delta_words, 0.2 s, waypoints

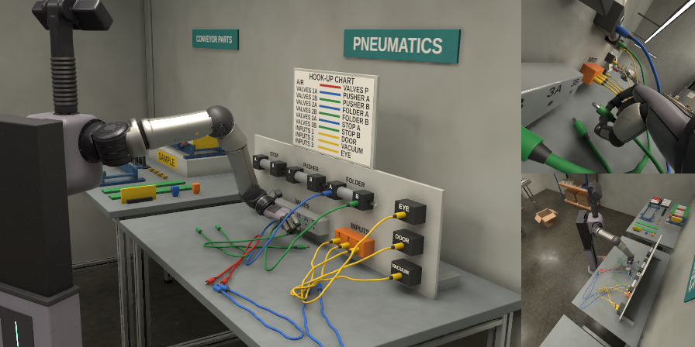R 112 586 1710, 52 84 -15, 42 -41 -81, 3, tips 15 27 90, 16 47 92, 6 38 51, -9 37 46. Base. Camera 1488, 0 23 97, 100 -1 0

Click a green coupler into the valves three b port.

R right 0 close 3t500512494i502489493m500500501r500500501 B500500500
